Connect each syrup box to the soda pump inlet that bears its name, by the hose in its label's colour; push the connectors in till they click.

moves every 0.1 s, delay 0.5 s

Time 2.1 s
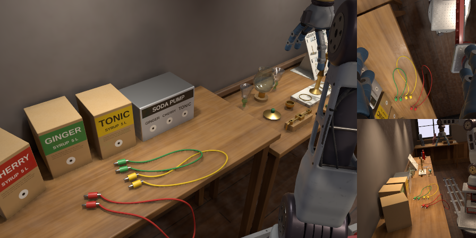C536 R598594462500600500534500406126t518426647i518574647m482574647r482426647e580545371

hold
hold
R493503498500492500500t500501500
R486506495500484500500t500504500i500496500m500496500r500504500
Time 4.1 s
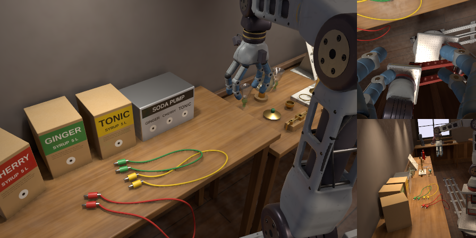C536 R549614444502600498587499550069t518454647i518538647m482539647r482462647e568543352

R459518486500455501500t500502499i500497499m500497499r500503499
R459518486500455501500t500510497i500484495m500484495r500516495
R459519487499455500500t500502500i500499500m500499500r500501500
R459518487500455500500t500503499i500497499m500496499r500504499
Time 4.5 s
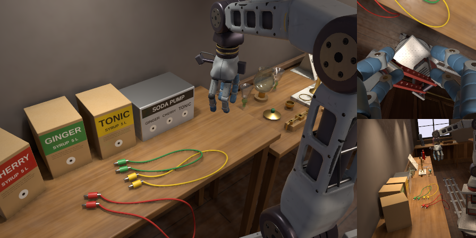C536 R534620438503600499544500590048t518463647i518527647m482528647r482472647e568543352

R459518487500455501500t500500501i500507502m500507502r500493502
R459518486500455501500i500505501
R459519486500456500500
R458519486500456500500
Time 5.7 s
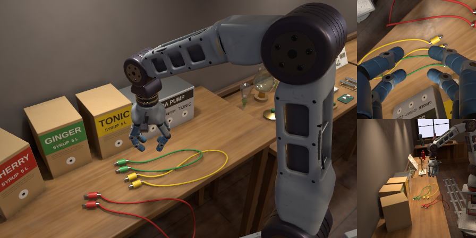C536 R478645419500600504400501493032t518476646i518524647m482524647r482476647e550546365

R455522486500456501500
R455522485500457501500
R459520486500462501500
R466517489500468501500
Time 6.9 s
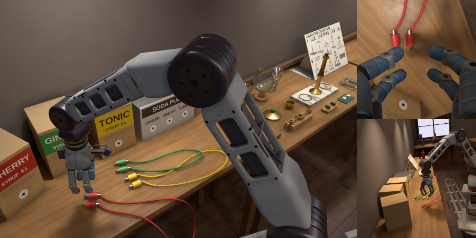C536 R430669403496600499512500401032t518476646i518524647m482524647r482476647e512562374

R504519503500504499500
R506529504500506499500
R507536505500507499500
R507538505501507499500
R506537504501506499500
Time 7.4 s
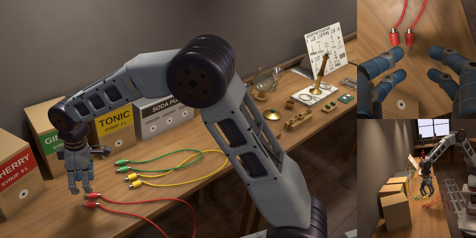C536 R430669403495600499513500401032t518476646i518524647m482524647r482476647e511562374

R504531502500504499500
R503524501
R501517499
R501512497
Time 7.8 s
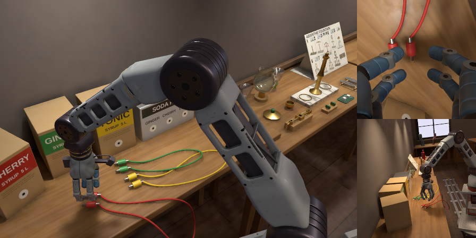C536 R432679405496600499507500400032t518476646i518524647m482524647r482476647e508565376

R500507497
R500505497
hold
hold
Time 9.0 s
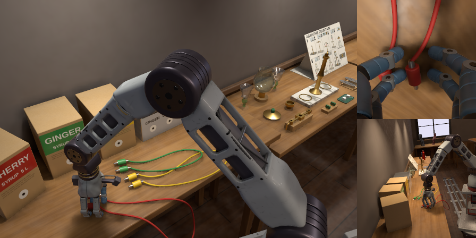C536 R435698405498600500499500400032t518476646i518524647m482524647r482477646e501571379

Rt500504500i500495500m500495500r500504500
Rt500504500i500495500m500495500r500504500
Rt500504500i500495500m500495500r500499500
Rt500504500i500495500m500500499r500499500
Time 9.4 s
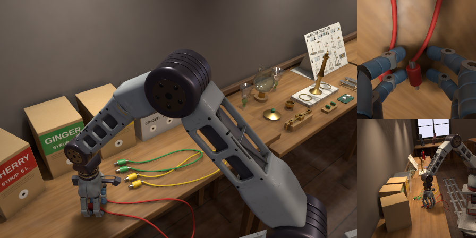C536 R435698405498600500499500400026t518479646i518521646m482520647r482479646e501571379

Rt500504500i500495500m500501499
Rt500504500i500495500
Rt500504500i500495500
Rt500504500i500494500
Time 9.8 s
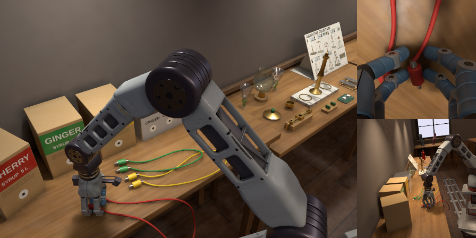C536 R435698405497600500499500400017t518484646i518517647m482516647r482481647e501571379

Rt500505500
R500501501t500506500i500493499
Rt500506499i500492499
Rt500503499i500496498r500501500
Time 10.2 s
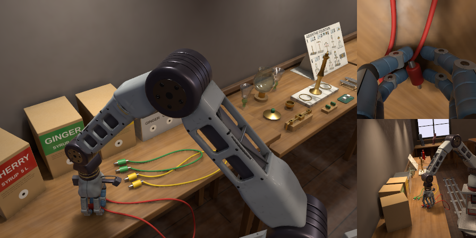C536 R435698405497600500499500400009t518489646i518513647m482517646r482480647e501571379

Rt500516492i500476488m500480492r500521492
Rt500529482i500459473m500463479r500538479
Rt501536474i500450460m500454467r500546468
hold
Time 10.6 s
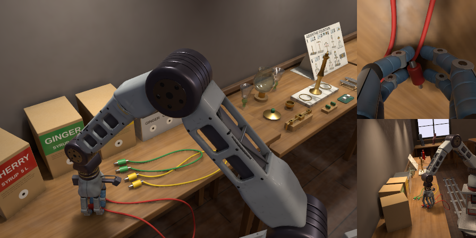C536 R435698405497600500499500400006t518491648i518513648m482517646r482480647e501571379

hold
hold
hold
hold
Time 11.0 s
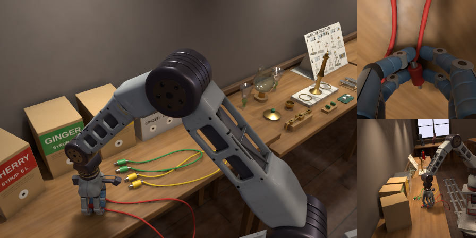C536 R435698405497600500499500400003t518493647i518511647m482515646r482484645e501571379

hold
hold
R500500500
R500499500
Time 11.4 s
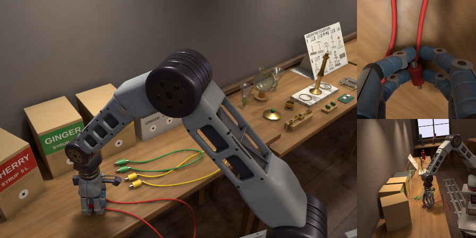C536 R435698405497600500499500400002t518493647i518511647m482515645r482485645e501571379

R499494500
R498488499500501500500
R495482499500503501500
R492477498500505501500
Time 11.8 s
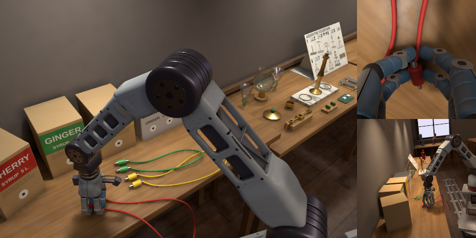C536 R435698405497600500499500400002t518493647i518511647m482515645r482485645e502571379

R485475495500510502500
R477477493500516502500
R470483492500520501500
R466490490500522501500
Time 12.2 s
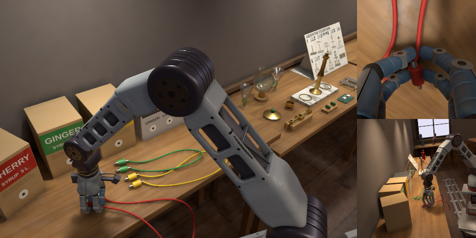C536 R434694405497600500498500400002t518493647i518511647m482515645r482485645e502570378

R464495490500523501500
R462498491500523501500
R460502494499523500500
R460505495499521500500
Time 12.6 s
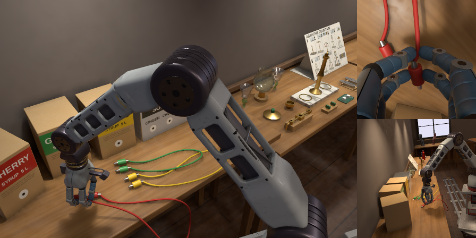C536 R426684402494600501480500402002t518493647i518511647m482515645r482485645e504568376

R463508499500517500500i500452462
R467509502500512501500
R474509505500507501500
R480508506500504501500
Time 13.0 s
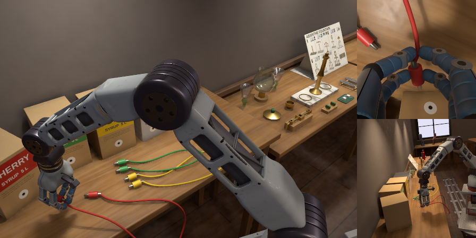C536 R413682399494600503452500412001t518493647i518510647m482515645r482485645e496574373

R487505505
R492503504
hold
R499501501
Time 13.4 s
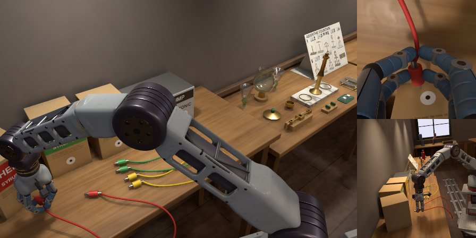C536 R397685398496600504431500428001t518493647i518510647m482515645r482485645e484587374

hold
hold
hold
R499500501500499500500
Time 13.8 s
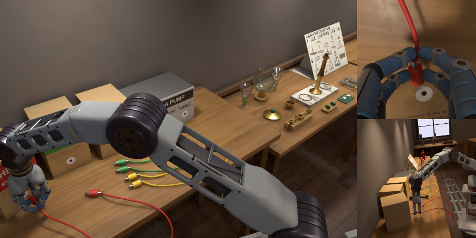C536 R390688400495600504428499430001t518493647i518510647m482515645r482485645e480594375

R498501502500496499500
R497502502500495499500
R497502502500494499500
R497500502
R496500502500498500500
R496500503
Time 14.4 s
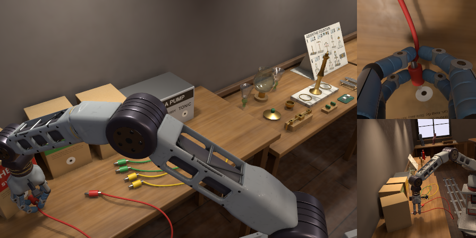C536 R390688401495600504429499430001t518493647i518510647m482515645r482485645e480594375

R496501503
R495501503
R495500503
R495499503
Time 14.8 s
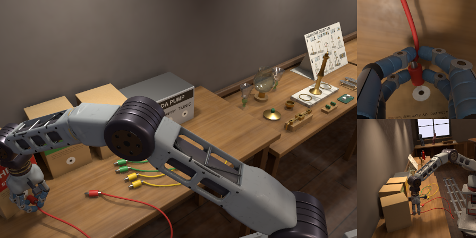C536 R389689402496600504434500425001t518493647i518510647m482515645r482485645e479596376

R495499503
R496500503
R495499503m500456468
R494499503
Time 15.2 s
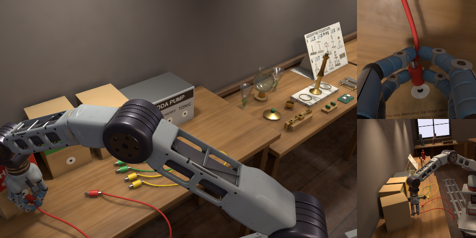C536 R387689403496600504435500424001t518493647i518510647m482515645r482485645e477599377

R494500504
R494500504
R494500504
R492499505
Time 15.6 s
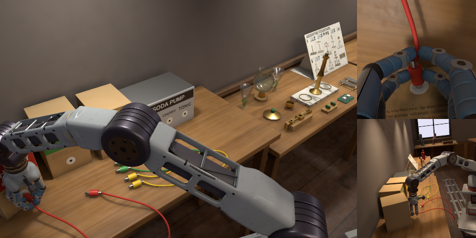C536 R385689404496600504435500424001t518493647i518510647m482514645r482485645e476601377

R492500506
R493500505
R500500500500500500500m500457469
hold
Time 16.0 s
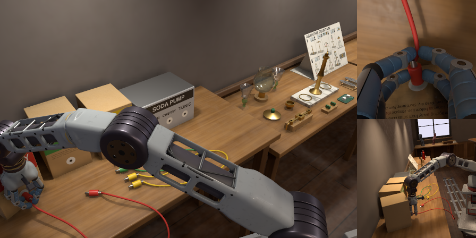C536 R384688404496600504435500424001t518493647i518510647m482514645r482484645e475604378

R500501501
hold
hold
hold
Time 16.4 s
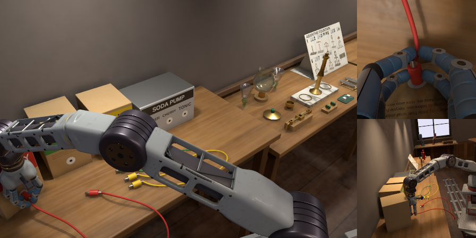C536 R382688405497600503435501424001t518493647i518510647m482513645r482484645e474607378

R501500501501500501500t501535475i500453462
R502500500t501527481i500460472m500463477r500537477
R503499500t501507494i500484491m500484493r500517493
R503497499t501487499i500509499m500505500r500496500
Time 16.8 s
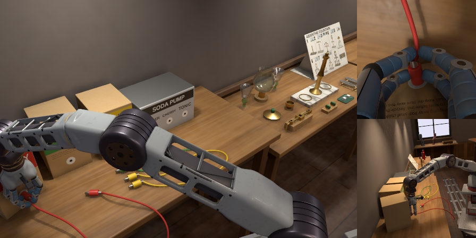C536 R383688405497600503435500424001t518493647i518510647m482514645r482484645e474606378

R506491497t501484500i500515500m500510501r500491501
R511484496500499500500t500483501i500516501m500511501r500491501
R520477496500496500500t500492501m500508501
R528476498500491500500t500499500i500503500m500502500r500498500
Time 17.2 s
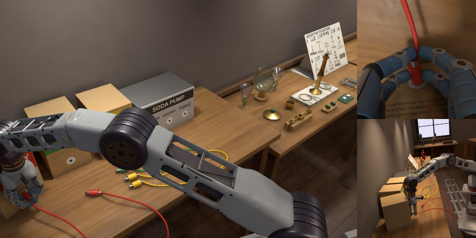C536 R383688405496600504435500424001t518493647i518510647m482514645r482485645e475604378

R537480503500486500500i500499500
R542488509500481500500t500501500m500499500r500501500
R544493514500478500500
R543496517500477499500
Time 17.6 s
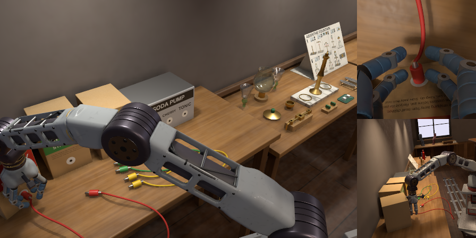C536 R385684404495600504435500424029t518477646i518522646m482522646r482478646e477600377

R542498520500477499500
R540500521500478499500
R535501520501480500500
R530502517501484500500
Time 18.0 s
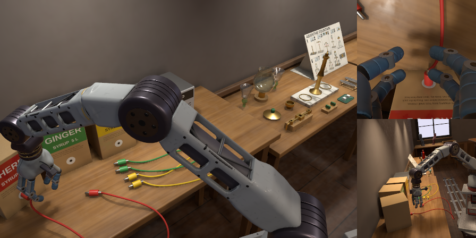C536 R398677405494600504448500415033t518476646i518525647m482525646r482475646e489582377

R523501512500488499500
R515501509500492499500
R507501504
hold
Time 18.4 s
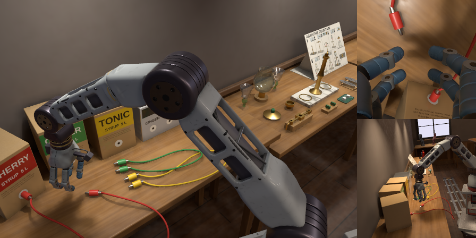C536 R416675412494600502480500402032t518476646i518524647m482524646r482476646e501571380

R500500500
hold
R500501500
R504510500499500499500
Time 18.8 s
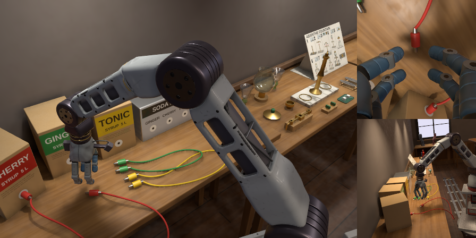C536 R428676419494600501503501400032t518476646i518524647m482524646r482476646e507568382

R508519500499500498500
R510529500500500497500
R511534499500499497500
R509532499
R506525500500500499500
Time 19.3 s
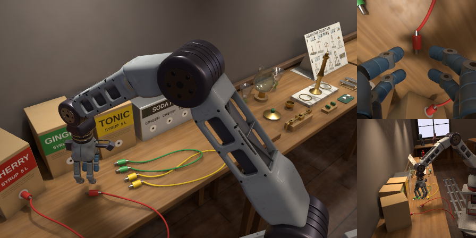C536 R429676420494600501503501400032t518476646i518524647m482524646r482476646e507567382

R502518500
R500513500
R500509500
R500507500
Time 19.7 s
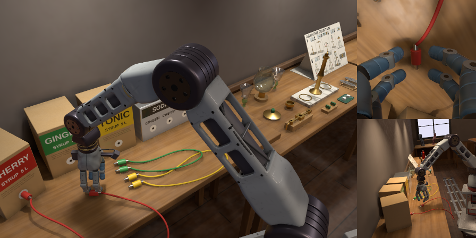C536 R433688419498600500504500400032t518476646i518524647m482524646r482476646e504571384

hold
hold
hold
Rt500503500i500497500m500497500r500503500
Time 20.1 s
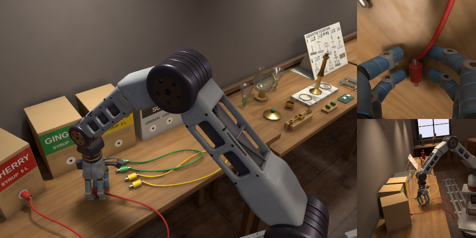C536 R434696419498600500504500400032t518476646i518524647m482524646r482476646e501574386

R500500500500500501500t500505500i500495500m500496500r500505500
Ri500495500m500496500
Rt500505500i500495500m500496500r500505500
Rt500505500i500495500m500496500r500505500
Ri500495500m500496500r500505500
Rt500505500i500495500m500496500r500505500
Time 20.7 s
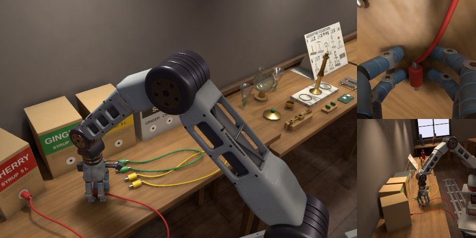C536 R434698419499600500504500400031t518477646i518524647m482524646r482476646e501574386

Rt500504500i500495500m500501500r500500499
Rt500504500i500495500m500501500r500500499
Rt500505500i500494500
Ri500494500
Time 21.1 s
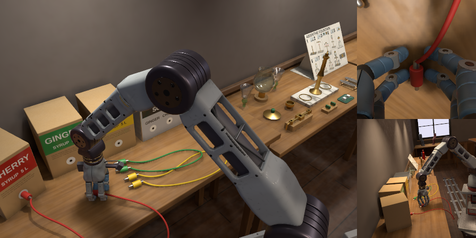C536 R434698419498600500504500400018t518483646i518518647m482519646r482482647e501574386

R500499500t500505500i500494500r500500501
Rt500505500i500494499r500500501
Rt500505500i500493499r500501500
Rt500505500i500493499r500501499
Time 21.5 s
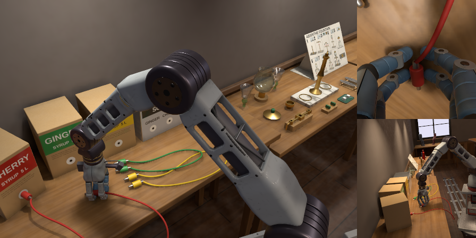C536 R434698419498600500504500400009t518488646i518513647m482518647r482483647e501574386

Rt500506497i500490495m500491497r500511496
Rt500520488i500470482m500471487r500530486
Rt500531478i500456465m500457473r500544472
R500499500t500534475i500453459m500453467r500547466
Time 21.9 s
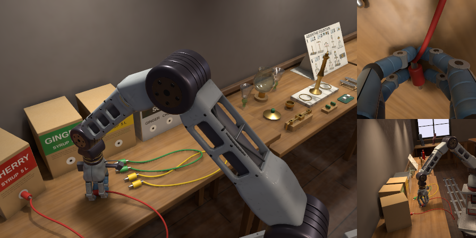C536 R434697419498600500504500400000t518494647i518507648m482519647r482482647e501574386

R501495500
R501491501
R503484504500502500500
R507477508500504500500
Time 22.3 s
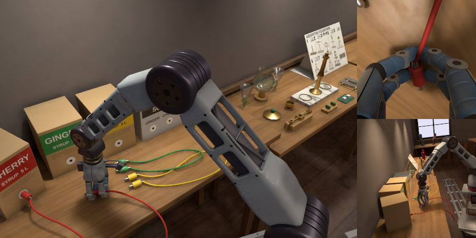C536 R434697419498600500504500400000t518496647i518506647m482517646r482484646e501574386

R515472513500506501500
R522471519500509501500
R529471526500512501500
R534475530500515501500
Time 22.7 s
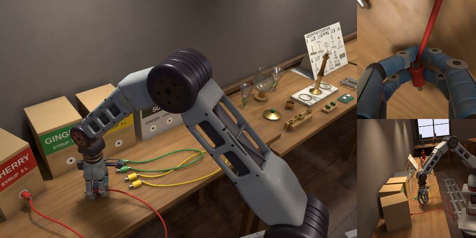C536 R435695420498600500504500400000t518497646i518505647m482516646r482486646e502573386

R538480533500517501500
R539485535500518501500
R540490536500518500500
R540493536501518500500
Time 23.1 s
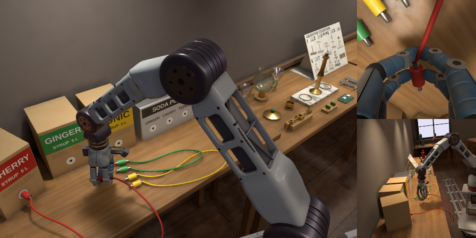C536 R440684425496600500495500400000t518497646i518506647m482516646r482486646e510567386

R540496537501518500500
R540497537500518500500
R539500538500518499500
R539501538500518499500
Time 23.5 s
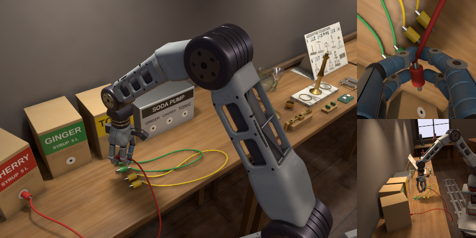C536 R454676437495600501474500403000t518497646i518506647m482515646r482486646e522561389

R539504538500517499500
R538506539501517500500
R535510540501517500500
R534514541500516499500
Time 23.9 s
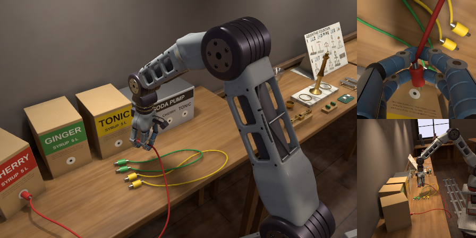C536 R473673455494600503446499416000t518497646i518506647m482515646r482486646e530559394

R528517539500514499500
R520518535501511500500
R511518528501507500500
R504517521500504500500
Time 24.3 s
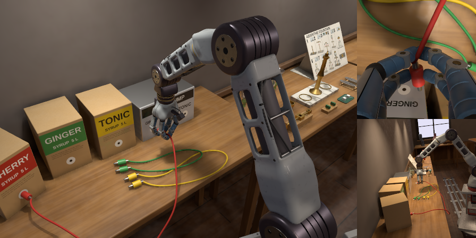C536 R490675472496600504426500433000t518497646i518506647m482515646r482486646e536561402

R499513514500502500500
R497508509
R497504505
R499502502501500500500
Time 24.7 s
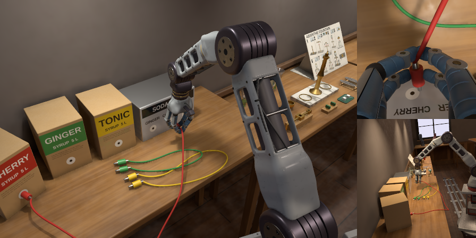C536 R502682488497600505414500450000t518497646i518506647m482515646r482486646e538568413

hold
hold
hold
R499500500500499500500
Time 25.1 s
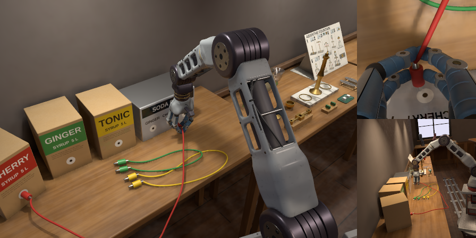C536 R502687495497600505412500453000t518497646i518506647m482515646r482486646e537573420

R497501501500497500500
R495502501500496500500
R495502502500496500500
R496501503
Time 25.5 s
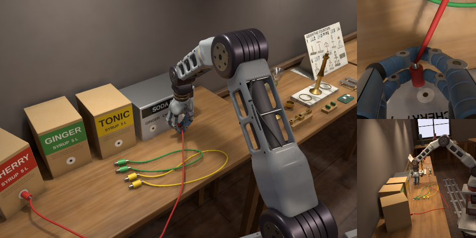C536 R502688496497600506412500453000t518497646i518506647m482515646r482486646e537573420

R496500504
R496500504
R497500505
R497500505
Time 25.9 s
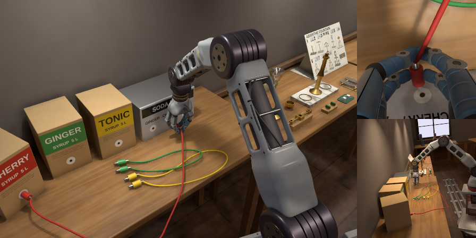C536 R501689496497600505414500449000t518497646i518506647m482515646r482486646e536574420

R497500504
R497499504
R497498505
R496498505
